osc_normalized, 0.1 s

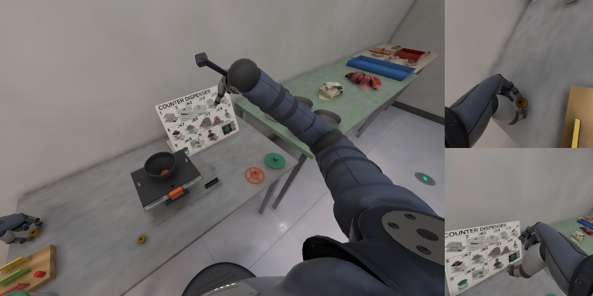R 626 -205 380, 46 21 -87, 79 -54 29, 43, tips 15 7 124, 15 87 125, 6 44 74, -10 40 66, -22 39 59. L 534 576 18, 0 1 -100, -89 46 0, 15, tips 15 -25 125, 16 -67 126, 6 -44 75, -10 -40 66, -21 -39 60. Base. Head -21 47. Camera 125 -28 661, 64 -24 -73, -35 -94 0

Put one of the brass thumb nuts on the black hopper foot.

[0.000, 0.000, 0.000, 0.000, 0.000, 0.000, 0.11, 0.000, 0.000, 0.000, 0.000, 0.000, 0.000, 0.000, 0.000, 0.000, 0.000, 0.000, 0.000, 0.000, 0.000, 0.000, 0.000, 0.000, 0.000, 0.000, 0.000, 0.000, 1.00, 0.000, 0.000, 0.000, 0.000, 0.000, 0.000, 0.000, 0.000, 0.000, 0.000, 0.000, 0.000, 0.000, 0.000, 0.000, 0.000, 0.000, 0.000, 0.000, 0.000]
